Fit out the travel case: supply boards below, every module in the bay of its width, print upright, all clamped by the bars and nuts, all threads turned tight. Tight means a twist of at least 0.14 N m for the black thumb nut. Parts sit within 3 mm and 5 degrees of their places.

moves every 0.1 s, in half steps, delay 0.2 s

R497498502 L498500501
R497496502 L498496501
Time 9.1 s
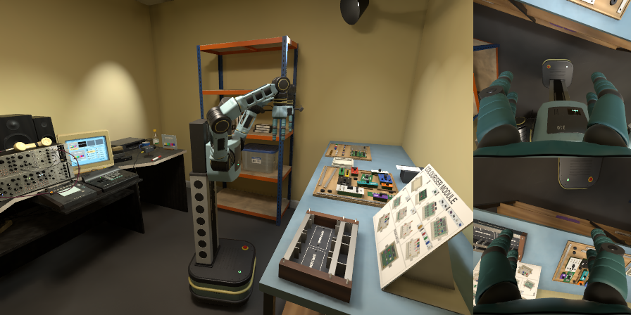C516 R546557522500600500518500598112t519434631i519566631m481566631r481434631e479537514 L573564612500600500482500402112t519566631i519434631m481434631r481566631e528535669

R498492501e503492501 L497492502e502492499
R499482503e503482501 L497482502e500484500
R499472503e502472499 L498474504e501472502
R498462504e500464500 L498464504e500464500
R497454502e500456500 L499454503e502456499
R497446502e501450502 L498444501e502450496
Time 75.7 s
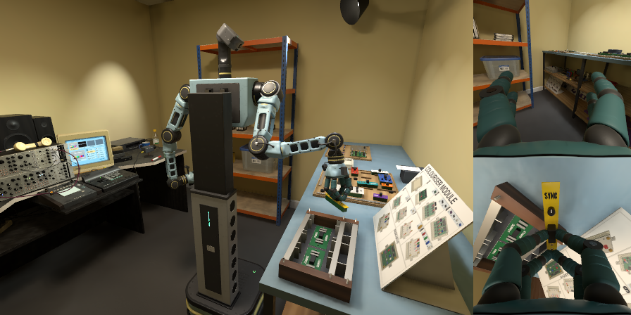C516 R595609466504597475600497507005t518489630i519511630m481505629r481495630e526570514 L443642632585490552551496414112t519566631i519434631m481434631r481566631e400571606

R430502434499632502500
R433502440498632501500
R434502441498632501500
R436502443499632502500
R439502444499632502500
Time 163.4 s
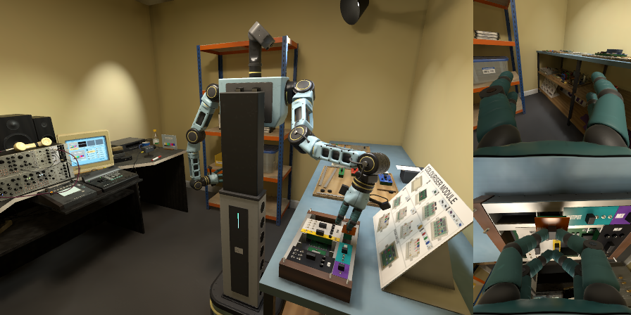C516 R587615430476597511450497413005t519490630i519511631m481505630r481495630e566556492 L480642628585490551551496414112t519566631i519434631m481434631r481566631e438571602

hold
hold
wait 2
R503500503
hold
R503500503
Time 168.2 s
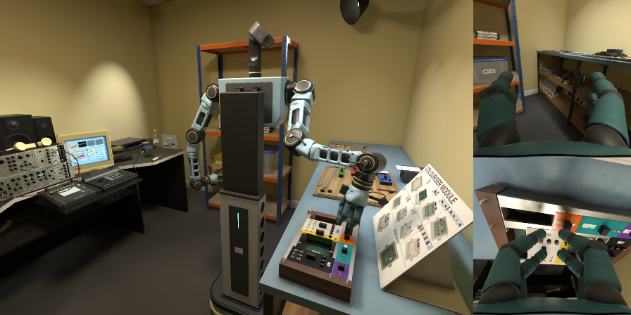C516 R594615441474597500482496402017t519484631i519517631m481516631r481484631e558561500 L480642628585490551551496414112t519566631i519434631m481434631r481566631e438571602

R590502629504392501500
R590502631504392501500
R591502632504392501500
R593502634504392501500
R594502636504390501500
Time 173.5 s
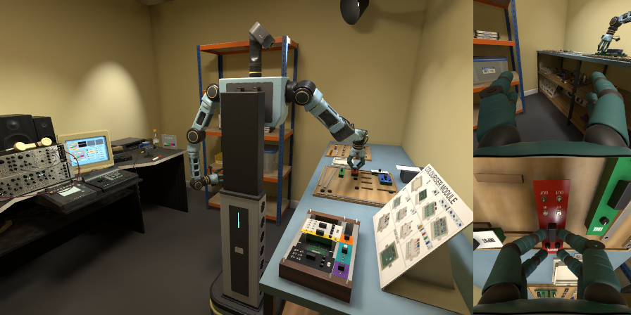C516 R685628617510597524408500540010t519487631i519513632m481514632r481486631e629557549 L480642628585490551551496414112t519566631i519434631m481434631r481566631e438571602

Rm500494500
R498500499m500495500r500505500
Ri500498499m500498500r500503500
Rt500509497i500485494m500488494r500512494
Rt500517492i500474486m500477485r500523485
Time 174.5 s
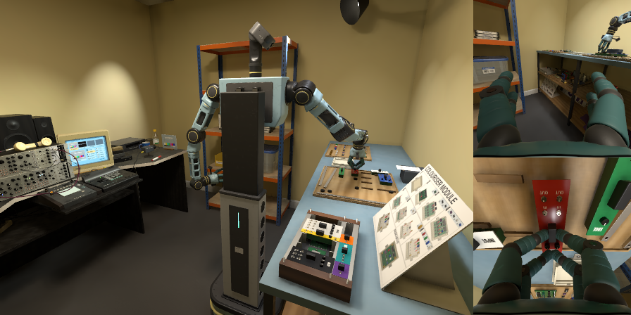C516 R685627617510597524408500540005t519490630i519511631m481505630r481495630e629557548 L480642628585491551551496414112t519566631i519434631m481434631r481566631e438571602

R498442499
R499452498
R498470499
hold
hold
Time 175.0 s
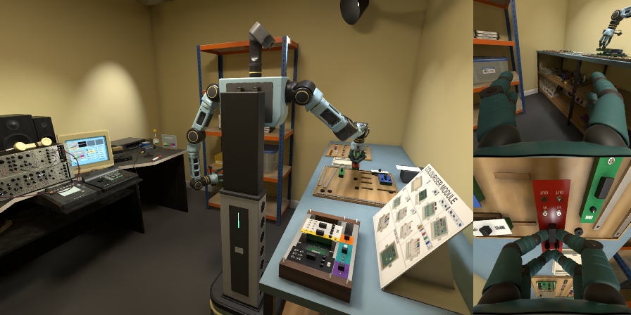C516 R685616617510597524408500540005t519490630i519511631m481505630r481495630e631555545 L480642628585490551551496414112t519566631i519434631m481434631r481566631e438571602

hold
B500501500
B503508500
B508521500
B513536500
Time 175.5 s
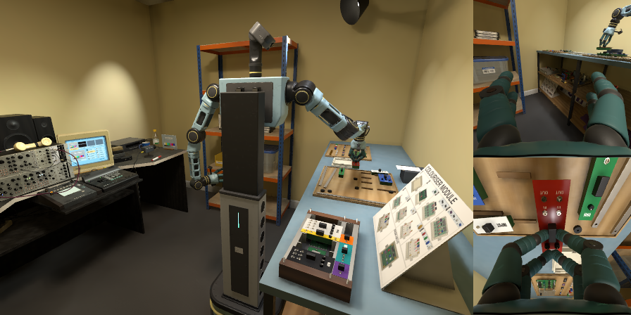C516 R685615617510597524408499540005t519490630i519511631m481505630r481495630e630555546 L480642628585491551551497414112t519566631i519434631m481434631r481566631e437571603

R490494509 B516547500
B518553499
B519554499
B517548500
B513538500
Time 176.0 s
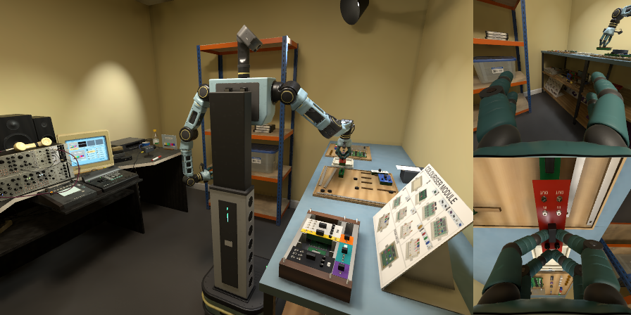C516 R666615636510597524408500540005t519490630i519511631m481505630r481495630e612555563 L461642647585490551551496414112t519566631i519434631m481434631r481566631e420571621

B508524500
hold
hold
hold
hold
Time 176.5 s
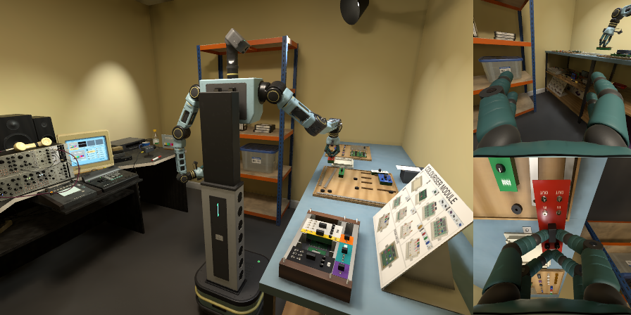C516 R658615643510597524408500540005t519490630i519511631m481505630r481495630e604555571 L454642655585490551551496414112t519566631i519434631m481434631r481566631e411571629

hold
hold
hold
hold
hold
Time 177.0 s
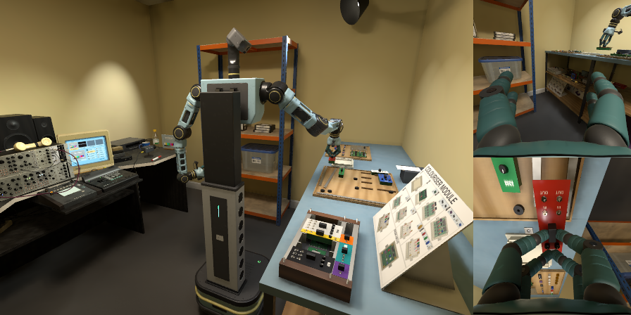C516 R658615644510597524408500540005t519490630i519511631m481505630r481495630e604555572 L454642655585490551551496414112t519566631i519434631m481434631r481566631e411571629

hold
hold
hold
R497496474500506500500
R496496443500512500500
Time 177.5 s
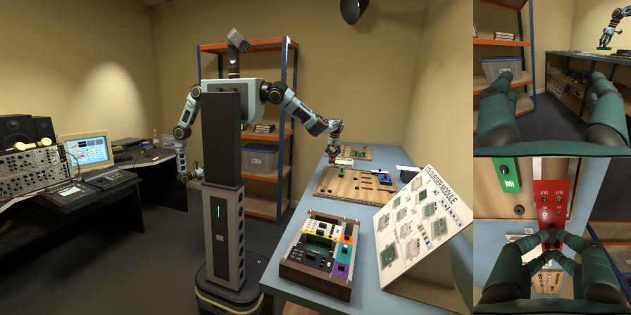C516 R658615644510597524408500540005t519490630i519511631m481505630r481495630e604555572 L454642655585491551551496414112t519566631i519434631m481434631r481566631e411571629

R494496406500520500500
R493494379500526500500
R490494360500532500500
R489492349500534500500e466480372
R485492344501536502500e451486379
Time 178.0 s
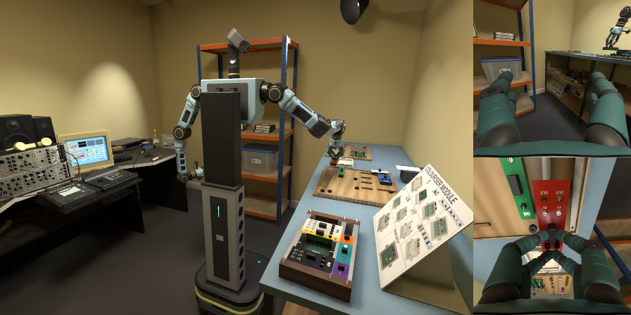C516 R657615621515596522417500555005t519490630i519511631m481505630r481495630e602553553 L454642655585490551551496414112t519566631i519434631m481434631r481566631e411571629

R485492342499536502500e436492389
R482494341499538502500
R481494341498538501500
R478494340498538501500t500520490i500467479
R474494339498538501500
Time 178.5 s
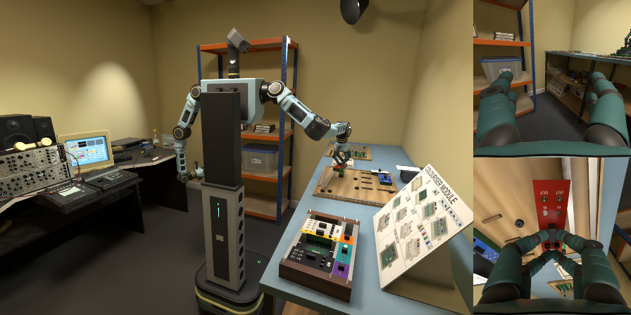C516 R654613589519596519434498575005t519490630i519511631m481505630r481495630e589551529 L454642655585490551551496414112t519566631i519434631m481434631r481566631e411571629

R470494340498538501500
R468494341498538501500e396504454
R464494342498540501500e392514472
R460496343498540501500e392528491
R454496345498540501500e398522498
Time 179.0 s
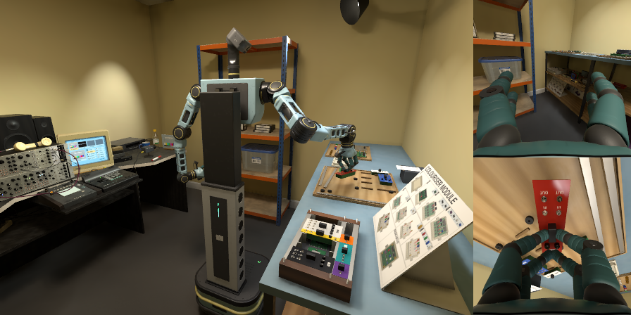C516 R648612555523596513457498590005t519490630i519511631m481505630r481495630e568552517 L454642655585490551551496414112t519566631i519434631m481434631r481566631e411571629

R449498346498540501500e405526508
R443498348499540502500e413514508
R437498349499540502500e419516514
R430496353499540502500e424512517
R423498358498540501500e427504514
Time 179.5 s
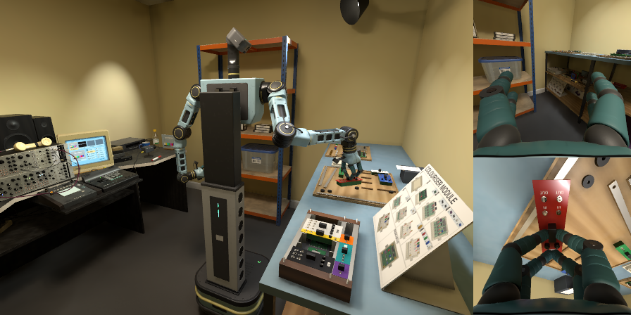C516 R638611526526596507482497598005t519490630i519511631m481505630r481495630e548556518 L454642655585490551551496414112t519566631i519434631m481434631r481566631e411571629

R414498364500540500500e430494509
R407498368500538500500e436502518
R402496372500538500500e441502521
R399496377499538502500e447498517
R396498380499538502500
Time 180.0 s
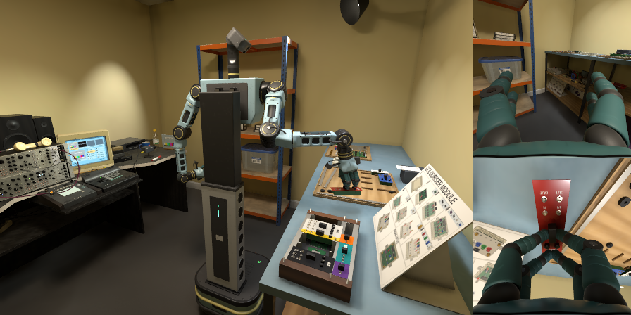C516 R620610496527596501510497599005t519490630i519511631m481505630r481495630e533556521 L454642655585490551551496414112t519566631i519434631m481434631r481566631e411571629

R396496380499538502500
R396496380500538500500e471492508
R399498385500536500500e483498507
R409504399500532500500e493500504
R427512417498528501500
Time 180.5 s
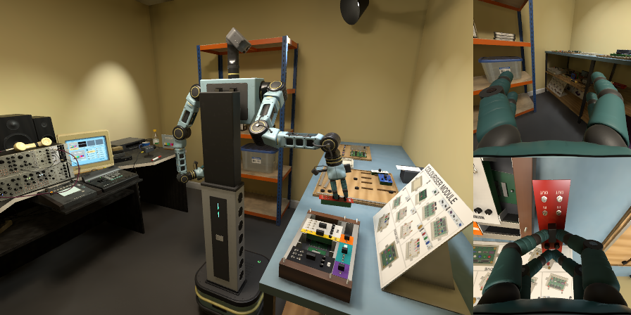C516 R596609468526596493539496592005t519490630i519511631m481505630r481495630e525554523 L453642655585490551551496414112t519566631i519434631m481434631r481566631e411571629

R451526445498520501500
R473536470
R489532491499504502500
R498518499
hold
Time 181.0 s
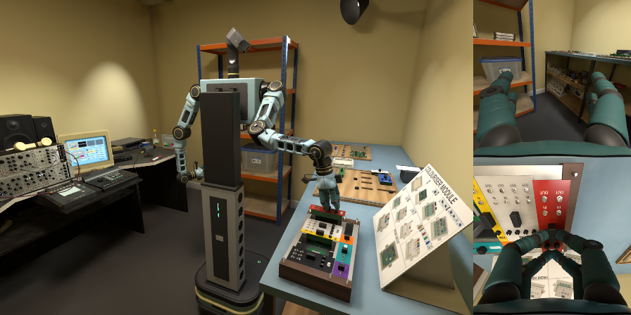C516 R587615458525596491549496587005t519490630i519511631m481505630r481495630e526554523 L453642655585490551551496414112t519566631i519434631m481434631r481566631e411571629

hold
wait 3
R503500503
hold
hold
R501498504
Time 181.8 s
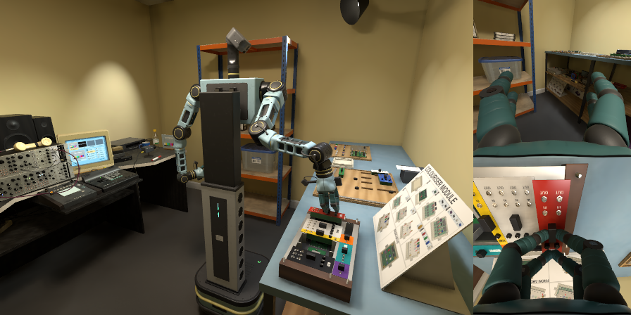C516 R588615458524597490549497587005t519490630i519511631m481505630r481495630e526554523 L453642655585490551551496414112t519566631i519434631m481434631r481566631e411571629

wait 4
R500502500
R498504499501498502500
R498508499
R500510500
R501512502500500500500
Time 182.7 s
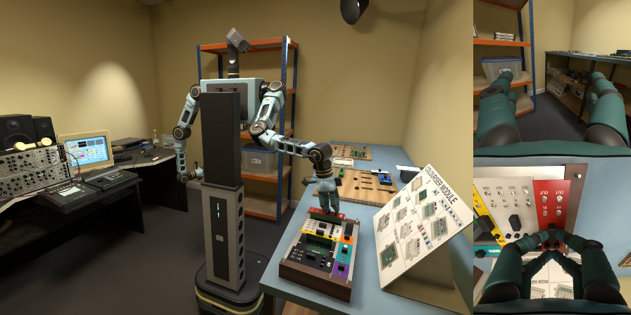C516 R587616458524597491548497588005t519490630i519511631m481505630r481495630e526554522 L453642655585490551551496414112t519566631i519434631m481434631r481566631e411571629

R501512502
R501512502
R501512502
R501514502
R501514502
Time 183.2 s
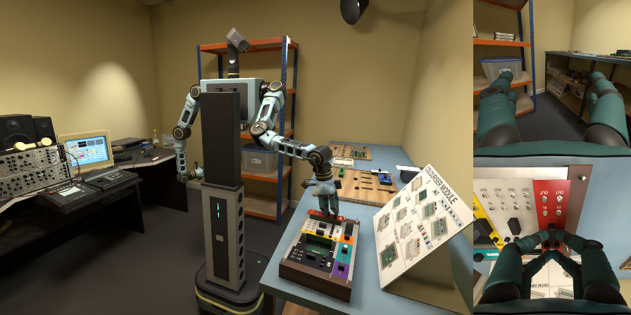C516 R587619458524597491548497588005t519490630i519511631m481505630r481495630e527555523 L453642655585490551551496414112t519566631i519434631m481434631r481566631e411571629

R501514502
R501512504
R501510502
R501508502
R501506502
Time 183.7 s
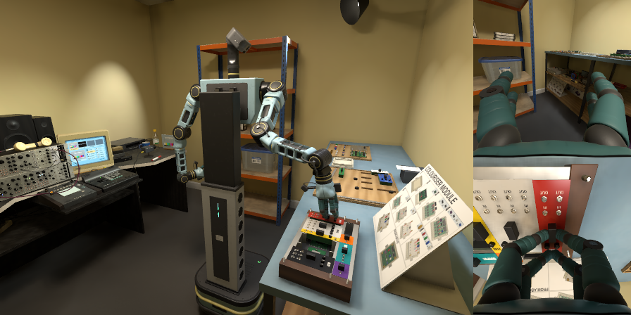C516 R587622458524597491548497588005t519490630i519511631m481505630r481495630e528556523 L453642655585490551551496414112t519566631i519434631m481434631r481566631e411571629

R501506502
Rt500519491i500467478
hold
hold
R501500502t500510496i500482491m500484491r500515492
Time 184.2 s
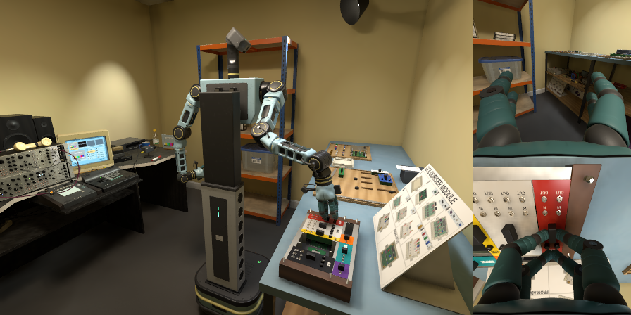C516 R587623458524597491548497588005t519489630i519511631m481505630r481495630e529556523 L453642655585490551551496414112t519566631i519434631m481434631r481566631e411571629

R501498502t500501500i500501500m500499500r500499500
Rt500498500i500502500m500502500r500498500
Rt500496500i500504500m500504500r500496500
Ri500503500
Rm500503500
Ri500501500m500507500r500494500
Rr500494501
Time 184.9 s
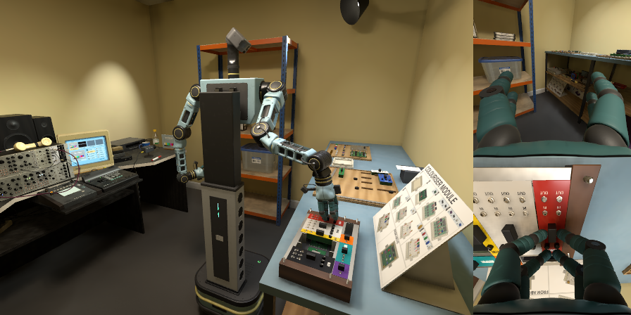C516 R587623458524597491548497588014t519485630i519515631m481509630r481491630e528556523 L453642655585490551551496414112t519566631i519434631m481434631r481566631e411571629

R503488503t500499501m500506501
R507464509500502500500i500501500r500497501
R525452528500510500500
R550456559500520500500m500501500
R577472589500530500500r500499500e503530526
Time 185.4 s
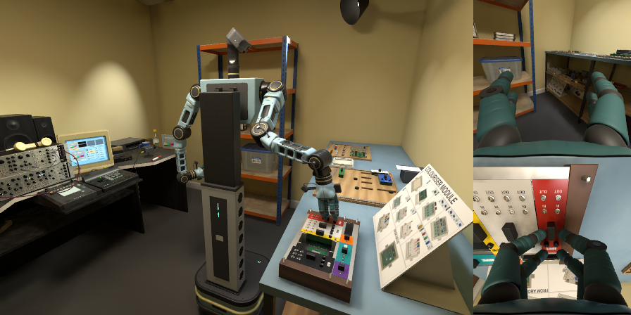C516 R588620459524597490549497587016t519484631i519516631m481516631r481485631e527555523 L453642655585490551551496414112t519566631i519434631m481434631r481566631e411571629

R593488609500536500500e518542534
R600498619500540500500e533548536
R599502624500540500500e542548538
R594504627500542500500
R590504628500542500500
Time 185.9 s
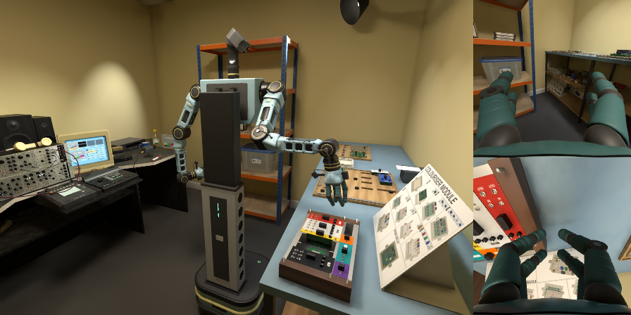C516 R604615478520597485568497574017t519484631i519517631m481516631r481484631e531563530 L453642655585490551551496414112t519566631i519434631m481434631r481566631e411571629

R587504632500542500500
R585504634500542500500
R582504637500542500500
R576504639500542500500e579536565
R572502640500542500500
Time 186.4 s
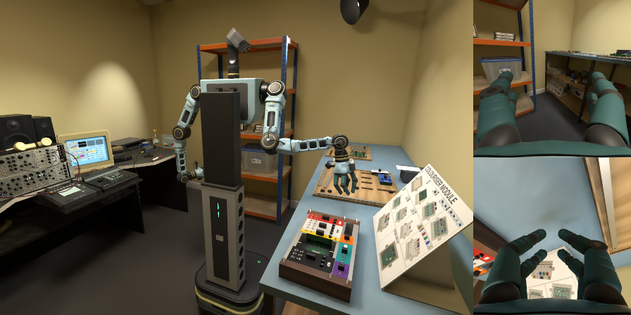C516 R625617508514597478589498546017t519484631i519517631m481516631r481484631e544572539 L454642655585490551551496414112t519566631i519434631m481434631r481566631e411571629

R569502643500542500500
R565502644500542500500
R562504647501542502500
R560504647501542502500
R556504648500542500500
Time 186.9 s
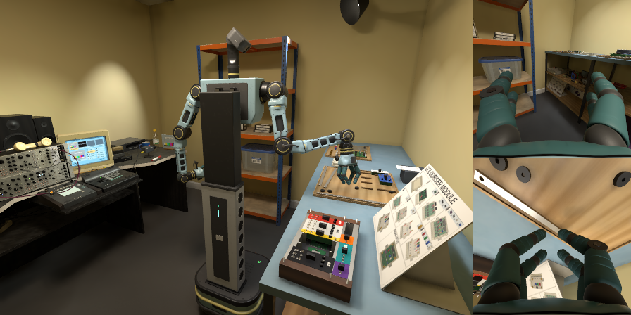C516 R638617535507597475598498520017t519484631i519517631m481516631r481484631e561577555 L454642655585490551551496414112t519566631i519434631m481434631r481566631e411571629

R554502649500540500500
R551502652500540500500
R547502653502542499500
R543502654502542499500
R541502653502540499500
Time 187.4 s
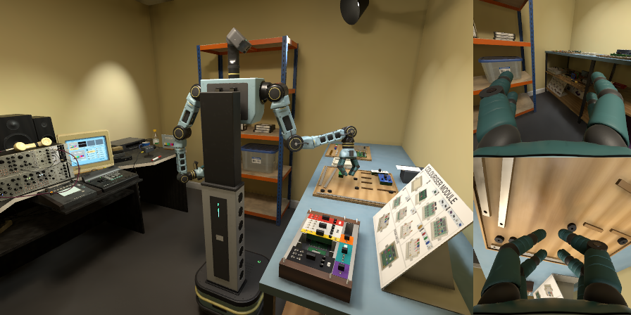C516 R651619571496596474599500486017t519484631i519517631m481516631r481484631e578574575 L454642655585490551551496414112t519566631i519434631m481434631r481566631e411571629

R537500647502538499500
R530500631501534498500
R523500604501526498500
R513500569501518498500
R506500536
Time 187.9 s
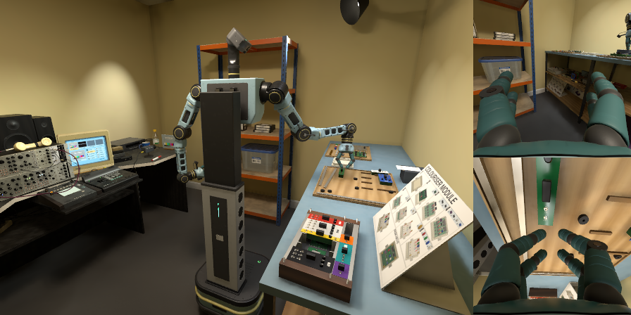C516 R659619600489596475591500459017t519484631i519517631m481516631r481484631e591562593 L454642655585491551551496414112t519566631i519434631m481434631r481566631e411571629

hold
hold
hold
hold
hold
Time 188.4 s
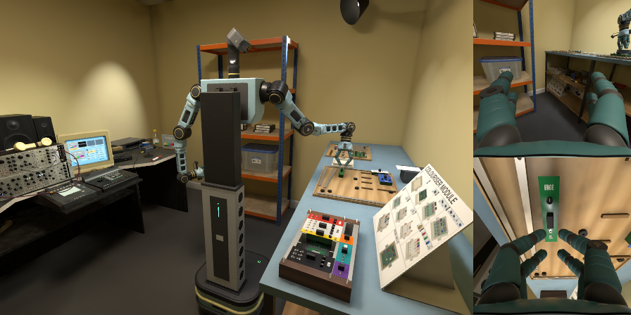C516 R660619605489597476590500456017t519484631i519517631m481516631r481484631e593559595 L454642655585490551551496414112t519566631i519434631m481434631r481566631e411571629

hold
R497500497
R496500495
hold
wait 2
R496510501502502499500
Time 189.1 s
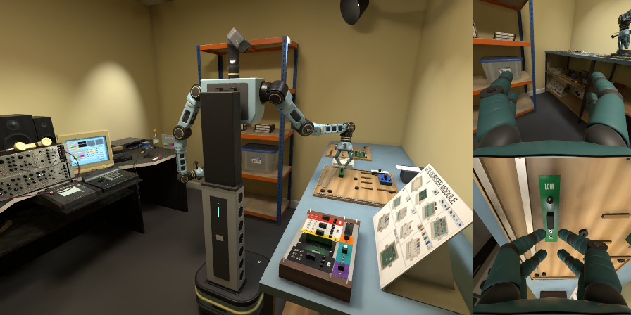C516 R660620605489597476590500456017t519484631i519517631m481516631r481484631e593559595 L454642655585490551551496414112t519566631i519434631m481434631r481566631e411571629

R495522504
R495530504
R496532501
R498528499
R498526499
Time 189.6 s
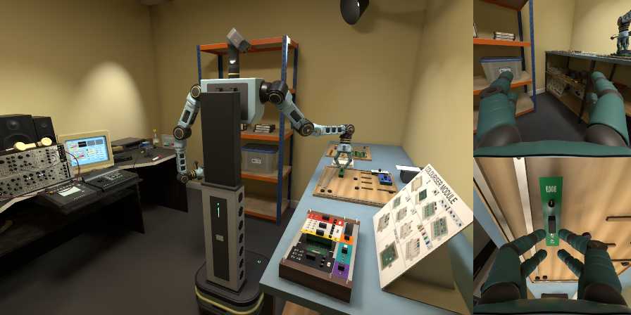C516 R659625605489597477589500455017t519484631i519517631m481516631r481484631e593559595 L454642655585490551551496414112t519566631i519434631m481434631r481566631e411571629

hold
R498508499
hold
hold
R498498501501500502500
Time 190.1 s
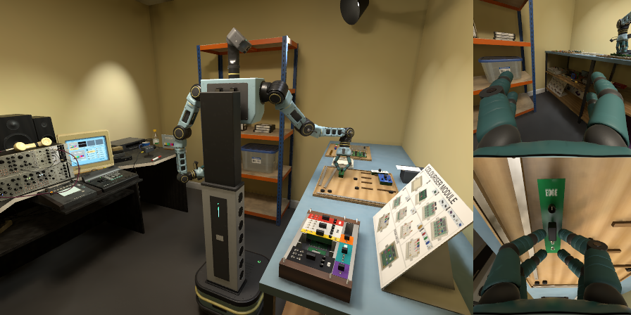C516 R659628605489597477589500455017t519484631i519517631m481516631r481484631e594559594 L454642655585490551551496414112t519566631i519434631m481434631r481566631e411571629

hold
hold
R499500498
hold
hold
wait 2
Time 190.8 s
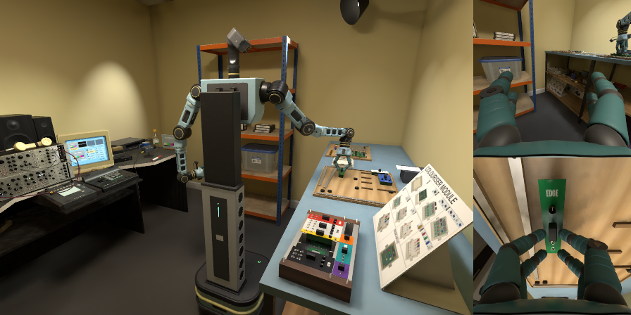C516 R659628605488597477589501455017t519484631i519517631m481516631r481484631e595558594 L454642655585490551551496414112t519566631i519434631m481434631r481566631e411571629

hold
R499496498
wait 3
Rt500505500i500495500m500495500r500505500
hold
Rt500505500i500495500m500495500r500505500
Rt500503500i500495500m500495500r500505500
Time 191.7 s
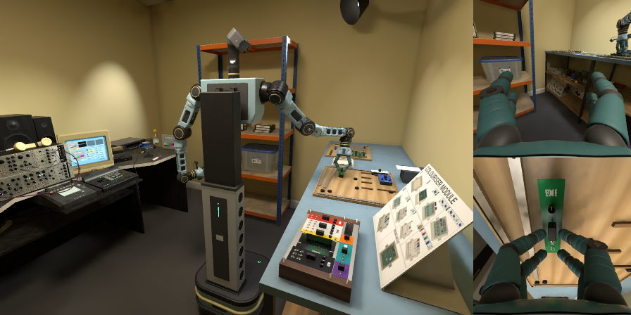C516 R659627605488597477589501455013t518486631i519515631m481514631r481485631e595558594 L454642655585490551551496414112t519566631i519434631m481434631r481566631e411571629

Rt500500499i500500499m500495500r500505500
Rt500500499i500500499m500495500r500505500
Rm500495500r500505500
Rt500506498i500491497m500494497r500506497
Rt500515494i500478490m500482489r500518489
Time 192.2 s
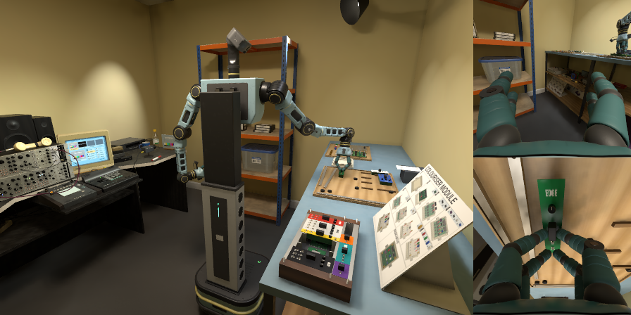C516 R659627605488597477589501455010t518487631i519514631m481507632r481493631e595558594 L454642655585490551551496414112t519566631i519434631m481434631r481566631e411571629

Rt500522489i500468482m500472480r500528480
R498496499t500522488i500467480m500471479r500529479
R498484499
R498470499
R498452499
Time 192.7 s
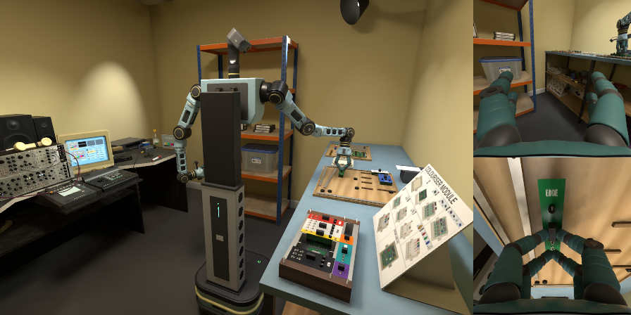C516 R659627605488597477589501455005t518490630i519512631m481505630r481495630e594558594 L454642655585490551551496414112t519566631i519434631m481434631r481566631e411571629

R498440499
R498442499
R499452498
R499470498
hold
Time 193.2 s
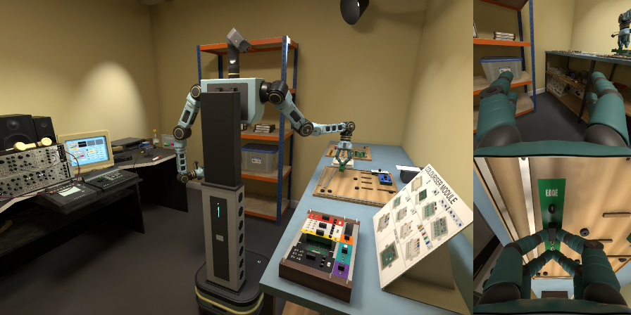C516 R659616605488597478589501455005t519490630i519512631m481505630r481495630e592560595 L454642655585490551551496414112t519566631i519434631m481434631r481566631e411571629

hold
R498498499
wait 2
B496500500
B486500500
B471499501
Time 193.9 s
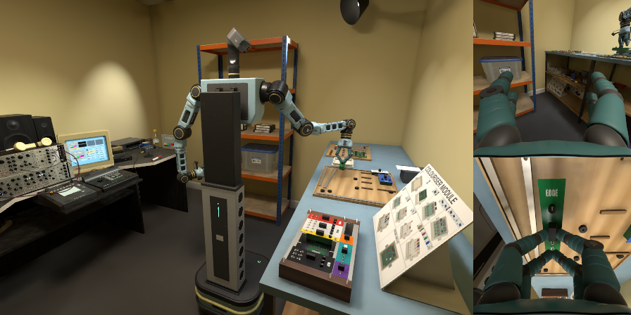C516 R659615605488597477589501455005t518490630i519512631m481505630r481495630e592560595 L454642655585490551551496414112t519566631i519434631m481434631r481566631e411571628

B457499501
B447499501
B442499500
B441498501
B447498501
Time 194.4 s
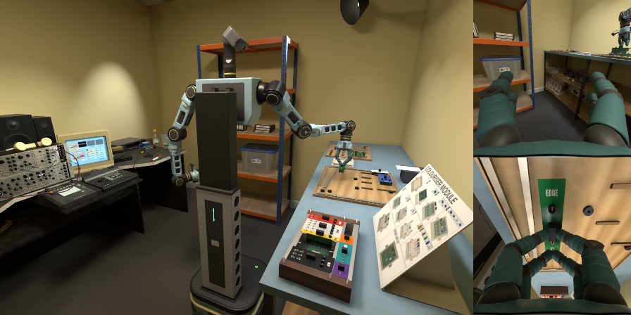C516 R649614584488597478589501455005t518490630i519512631m481505630r481495630e583560575 L444642633585490551551496414112t519566631i519434631m481434631r481566631e402571607

B457499501
B470499500
B485500500
hold
hold
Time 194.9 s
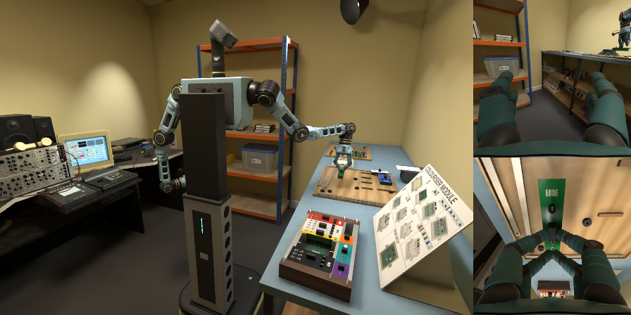C516 R641614566488597478589501455005t518490630i519512631m481505630r481495630e575559557 L436642615585490552552497414112t519566631i519434631m481434631r481566631e394571589

hold
hold
hold
hold
hold
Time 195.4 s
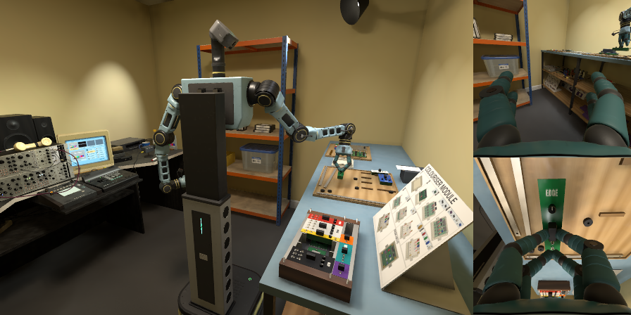C516 R642615567488597477589501455005t519490630i519512631m481505630r481495630e575560557 L436642616585491552552496414112t519566631i519434631m481434631r481566631e394571590

hold
hold
hold
hold
hold
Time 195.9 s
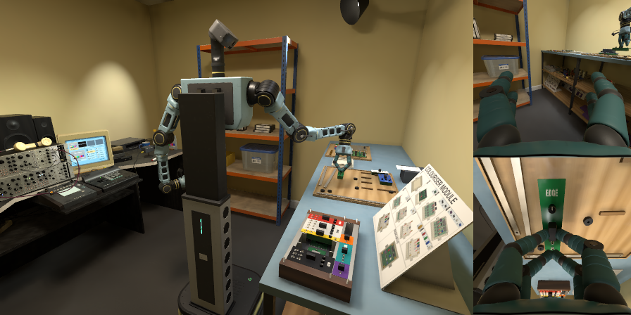C516 R641615567488597477589501455005t519490630i519512631m481505630r481495630e575560557 L436642616585491552552496414112t519566631i519434631m481434631r481566631e394571590

R489482484500504500500
R481468468500510500500
R461464434500520500500
R442472402500530500500
R427482377500538500500e434550479
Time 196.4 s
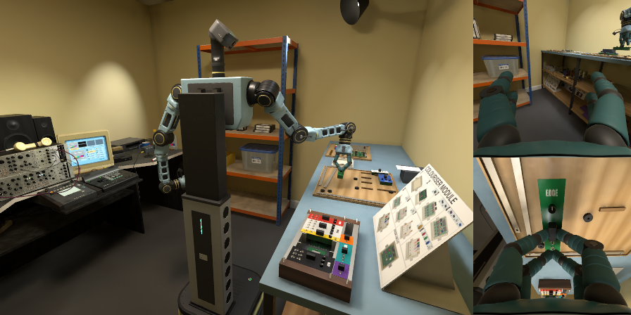C516 R640612564487597478588501453005t519490630i519512631m481505630r481495630e572563556 L436642616585491552552496414112t519566631i519434631m481434631r481566631e394571590

R419490365498542501500e432538500
R416496361498542501500e438526515
R416500361497542503500e449518512
R416500361497544503500e462514506
R418500361495544504500e478504512
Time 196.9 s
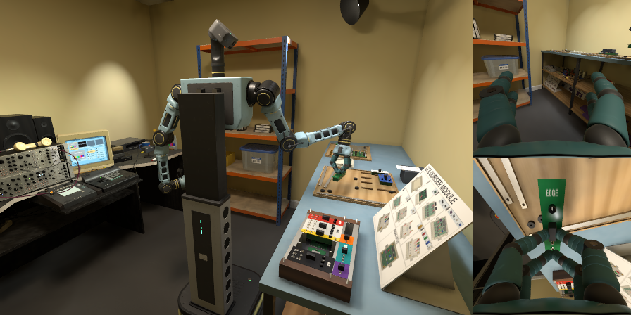C516 R623609536483597484570501428005t518490630i519512631m481505630r481495630e558571554 L436642616585490552552496414112t519566631i519434631m481434631r481566631e394571590

R418498361496544501500e496492524
R418498361496542501500e519480530
R419498363496542501500i500467479e543470528
R417500363497542503500e564462515
R417500365497544503500e583454500
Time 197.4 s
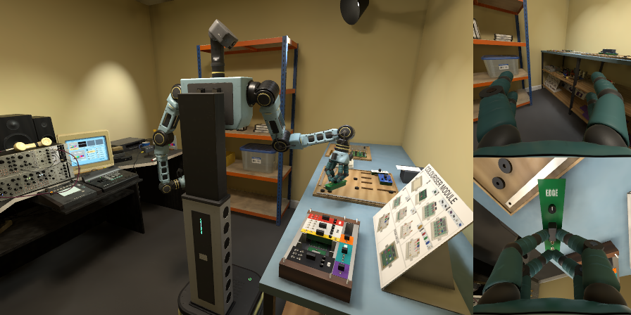C516 R608609510479597489547500412005t518490630i519512631m481505630r481495630e559569558 L436642616585490552552496414112t519566631i519434631m481434631r481566631e393571590

R417502365497542503500e586458474
R418502367497542503500e571476441
R420500367497542503500
R421498364497542503500
R421498362496542501500
